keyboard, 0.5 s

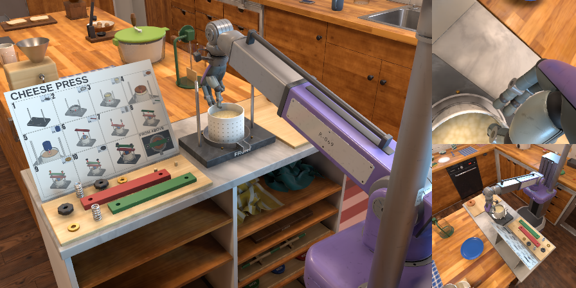R -17 581 1240, 25 88 -40, -49 47 73, 18, tips 15 31 122, 24 64 123, 6 64 123, -8 31 76, -18 32 69. Camera 698, -2 50 86, 100 3 0

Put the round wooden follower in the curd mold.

> d37 r42 w42 i5 e4 j2 z17 thumb 0 -9 0 index 0 9 0 middle 1 9 0 ring 0 0 2
